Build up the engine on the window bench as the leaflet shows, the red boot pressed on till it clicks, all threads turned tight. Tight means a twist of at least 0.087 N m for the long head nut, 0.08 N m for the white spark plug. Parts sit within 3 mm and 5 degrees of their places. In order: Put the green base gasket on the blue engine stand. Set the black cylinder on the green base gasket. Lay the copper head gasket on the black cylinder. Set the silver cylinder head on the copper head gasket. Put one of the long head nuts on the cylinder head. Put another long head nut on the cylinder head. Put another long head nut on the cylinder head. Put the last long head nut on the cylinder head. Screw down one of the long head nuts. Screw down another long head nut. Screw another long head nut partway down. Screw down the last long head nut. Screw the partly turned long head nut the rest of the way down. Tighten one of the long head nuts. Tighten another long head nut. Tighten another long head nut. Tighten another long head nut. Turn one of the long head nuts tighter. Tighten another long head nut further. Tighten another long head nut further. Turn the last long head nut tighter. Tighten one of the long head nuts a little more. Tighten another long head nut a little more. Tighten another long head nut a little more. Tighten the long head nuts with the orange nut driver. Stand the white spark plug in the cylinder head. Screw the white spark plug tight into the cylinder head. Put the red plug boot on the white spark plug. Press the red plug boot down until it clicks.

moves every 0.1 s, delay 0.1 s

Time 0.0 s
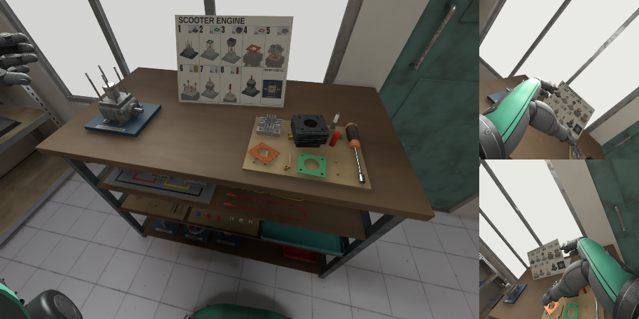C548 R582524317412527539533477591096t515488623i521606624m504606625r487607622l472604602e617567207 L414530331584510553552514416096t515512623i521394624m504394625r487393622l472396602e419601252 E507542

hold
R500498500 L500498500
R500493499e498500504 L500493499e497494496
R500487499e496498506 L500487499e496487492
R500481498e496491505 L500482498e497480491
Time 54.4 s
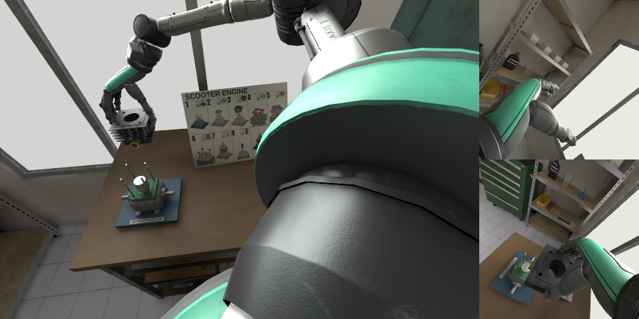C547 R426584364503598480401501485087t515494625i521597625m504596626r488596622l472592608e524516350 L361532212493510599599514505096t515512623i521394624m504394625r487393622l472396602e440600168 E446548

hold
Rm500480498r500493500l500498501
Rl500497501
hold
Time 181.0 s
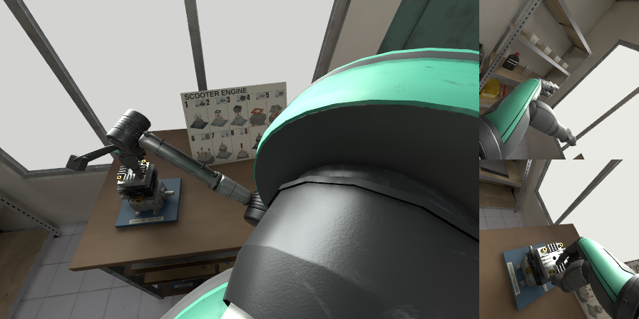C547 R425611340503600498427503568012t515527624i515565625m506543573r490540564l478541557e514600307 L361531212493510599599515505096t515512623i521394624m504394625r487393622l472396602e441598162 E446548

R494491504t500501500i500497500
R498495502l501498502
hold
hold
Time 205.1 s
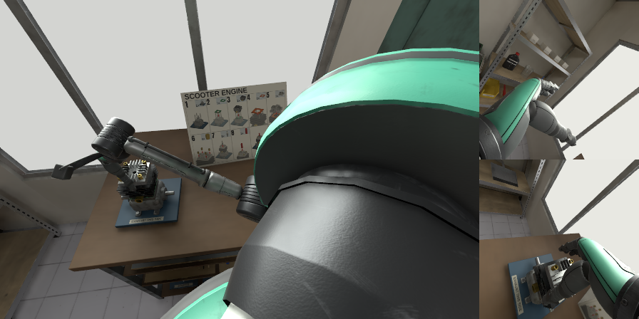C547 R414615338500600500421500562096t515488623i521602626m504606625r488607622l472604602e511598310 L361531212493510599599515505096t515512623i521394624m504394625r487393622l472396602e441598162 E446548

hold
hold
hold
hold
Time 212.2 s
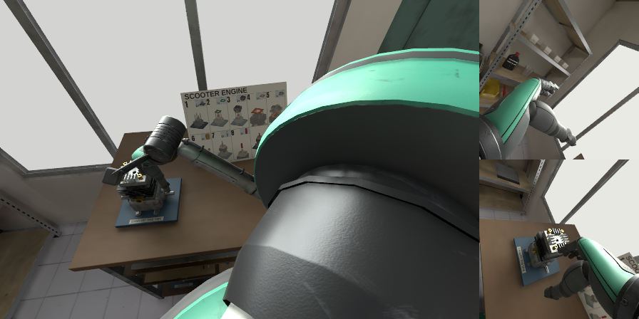C547 R443609331499600500421500561082t515499625i520596627m504596625r488597622l472597606e535602306 L361531212493510599599515505096t515512623i521394624m504394625r487393622l472396602e441598162 E446548

hold
hold
R500512499t500503500i500507498m500499500l500502499
R500522499t500508501i500505499m500498500
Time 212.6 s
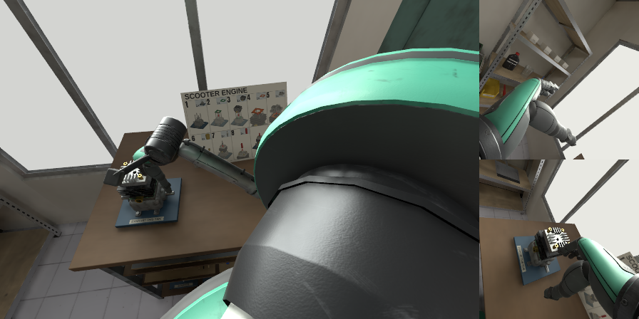C547 R443610331500600500421500561082t515498625i521595627m504596625r488597622l472597606e536602306 L361531212493510599599515505096t515512623i521394624m504394625r487393622l472396602e441598162 E446548

R495517503t500512501i500502500m500497500l500502499
R490505507i500499500l500502499
R486500501t500493499i500501499m500502500l500499500
R485500491i500500499l500499500
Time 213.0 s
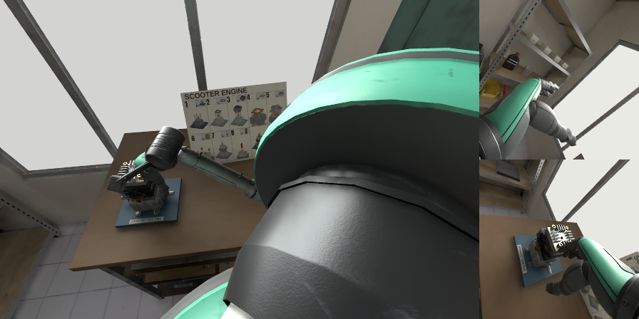C547 R440615332500600500421500561070t515509626i520595627m504593625r488597622l472599605e536602305 L361531212493510599599515505096t515512623i521394624m504394625r487393622l472396602e441598162 E446548

R484500483i503503498l500501500
R482500479i504504499l500500501
R480501476i505508498m502504500
R484501477i502504499m503505500l500497501
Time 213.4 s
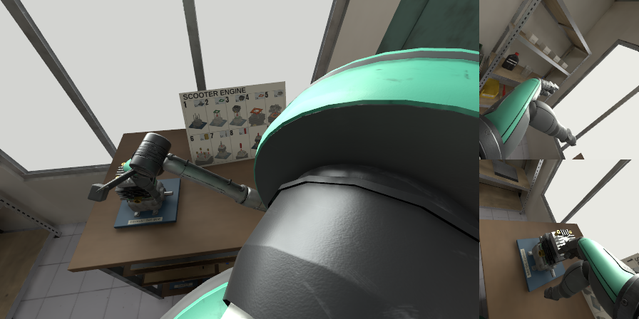C547 R435615327500600501423499563080t515498624i520595626m498592625r486596622l472599605e530603303 L361531212493510599599515505096t515512623i521394624m504394625r487393622l472396602e440598162 E446548

R495501480i501501500m507506501e503500499
R508502489m511507501r501501500
R519502514m506503500r501500500
R523500527m501499500
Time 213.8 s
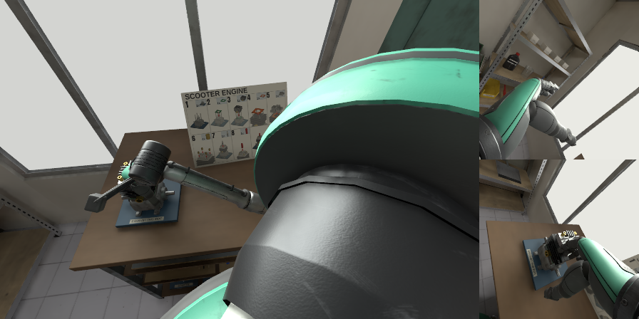C547 R438616324500600501421500562084t515498624i521596626m504598626r486596622l473593608e533603303 L361531212493510599599514505096t515512623i521394624m504394625r487393622l472396602e442598163 E446548

R513500527
R498501517r501500500
R488500503
R484499490
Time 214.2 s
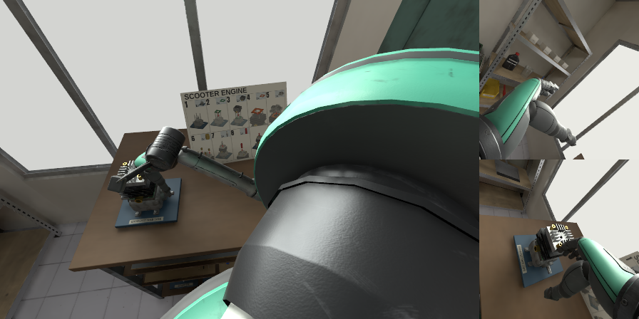C547 R440616332500600500421500561083t515498624i521595626m504596626r487596622l473593608e536602305 L361531212493510599599515505096t515512623i521394624m504394625r487393622l472396602e441598162 E446548

R482499482
R481500477i502505499
R480500474i506509498m502503499
R483502477i503505499m503504500
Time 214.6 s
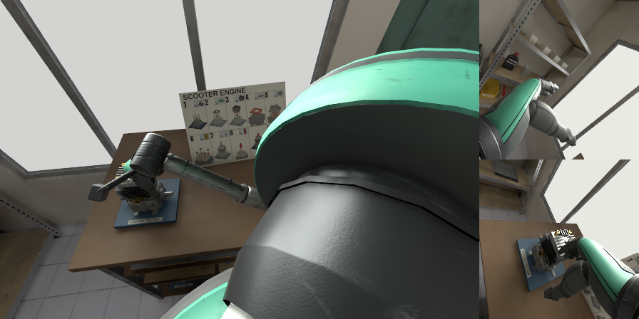C547 R435615327500600501423499563080t515498624i520594626m498592625r486596622l473593608e530603304 L361531212493510599599515505096t515512623i521394624m504394625r487393622l472396602e440598162 E446548

R495502481i501501500m507506500
R510504494m508510500r502501500
R522501515m503502500r501501500
R524499528i500499500m501499500
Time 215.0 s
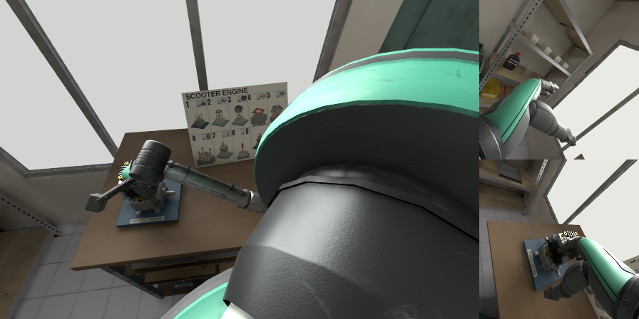C547 R438616324500600500421500562084t515498624i521597625m504597625r487596622l473593608e534603303 L361532212493510599599514505096t515512623i521394624m504394625r487393622l472396602e442598163 E446548

R513499527
R497500517
R487500502
R483500489
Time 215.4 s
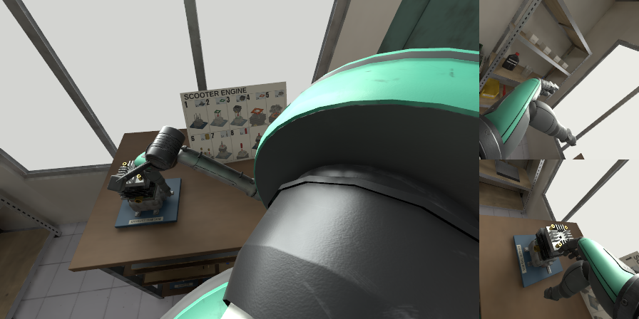C547 R440615332500600500421500561083t515498624i521595625m504596625r487596622l473594608e536602306 L361531212493510599599515505096t515512623i521394624m504394625r487393622l472396602e440598162 E446548

R483500482500500500500
R481501478i503507499
R480502476i503511499m502503500
R484502476i502504500m505505500
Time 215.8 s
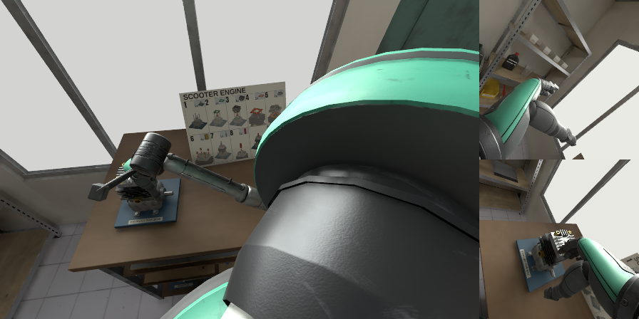C547 R435615328500600501423499564081t515498624i520595625m498592625r486596622l473594608e530603305 L361531212493510599599515505096t515512623i521394624m504394625r487393622l472396602e440598162 E446548

R496502480i501500500m509506501
R509503491m511508501r502501499
R521501514m503502500r501501499
R523500527m499499500
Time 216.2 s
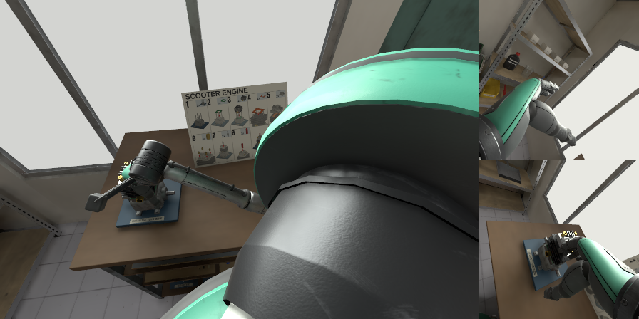C547 R438616324500600500421500562084t515498624i521596625m506597625r487596622l473594607e534603303 L361532212493510599599514505096t515512623i521394624m504394625r487393622l472396602e442598163 E446548

R512500526
R497500517
R487499502
R484499490
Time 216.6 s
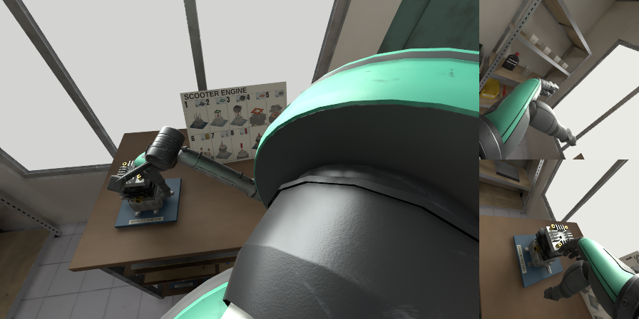C547 R440616332500600500421500561083t515498624i521595625m504596625r487597621l473594607e536602305 L361531212493510599599515505096t515512623i521394624m504394625r487393622l472396602e440598162 E446548

R483500482
R481501478i503506500
R480501475i504510499m502502500
R483502477i503504500m505504500
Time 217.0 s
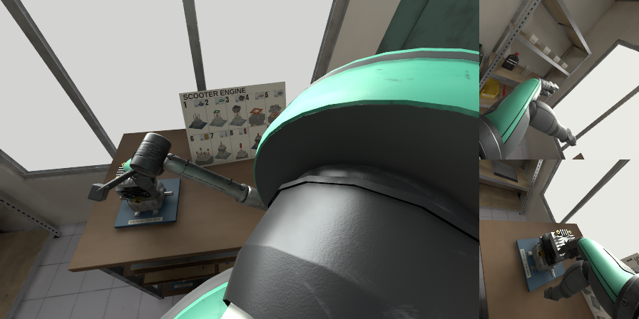C547 R435615328500600501423499564081t515498624i520595626m498592625r486596621l473594607e530603304 L361531212493510599599515505096t515512623i521394624m504394625r487393622l472396602e440598162 E446548

R495502481i502500500m509506500
R511504495i501499500m507509500
R522501515m501502500e526495509
R526499527m499499500
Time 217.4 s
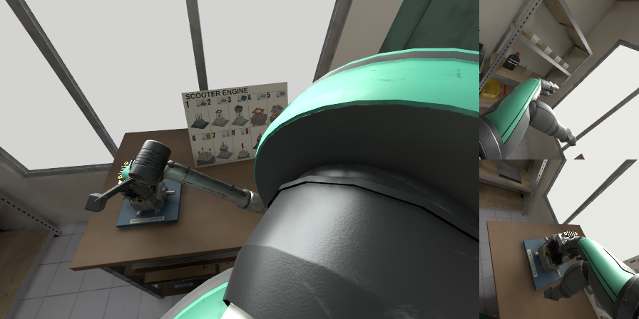C547 R438616324500600500421500562084t515498624i522596625m505597625r487596621l473594607e534603303 L361532212493510599599514505096t515512623i521394624m504394625r487393622l472396602e442598163 E446548

R518499521
R507500509
hold
hold
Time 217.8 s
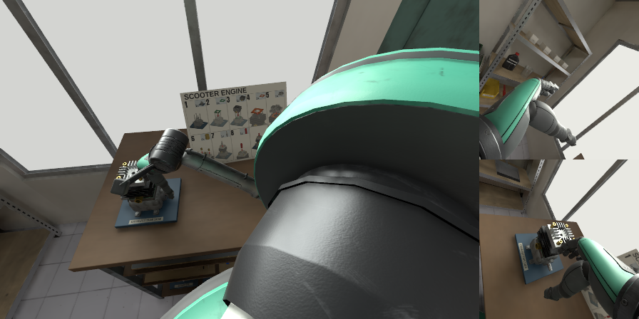C547 R443616330500600500421500561083t515498624i521596625m504596625r487597621l473594607e539601305 L361531212493510599599515505096t515512623i521394624m504394625r487393622l472396602e441598162 E446548

hold
hold
R495500504
R489500506
